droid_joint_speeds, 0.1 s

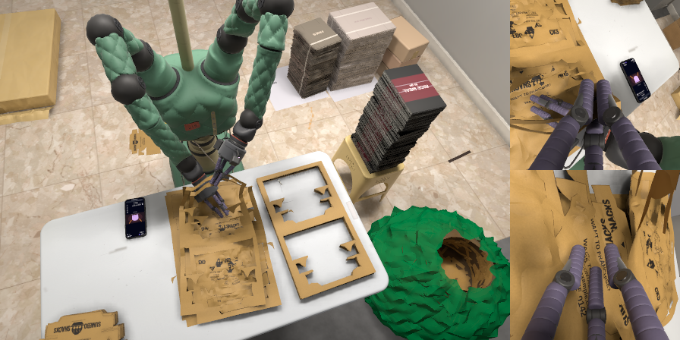R joints 1 21 85 60 160 38 -107, 579 -13 770, 76 39 -52, 46 24 86, 24. L joints -6 21 23 113 115 26 77, 547 -29 984, 49 -68 -55, -10 -67 73, 5. Torso joints 212. Camera 1064 -86 1989, -45 18 -87, 30 95 4

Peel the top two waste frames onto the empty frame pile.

[0.00, 0.00, 0.00, 0.00, 0.00, 0.00, 0.00, 0.77, 0.00, 0.00, 0.00, 0.00, 0.00, 0.00, 0.00, 1.00, 0.000]
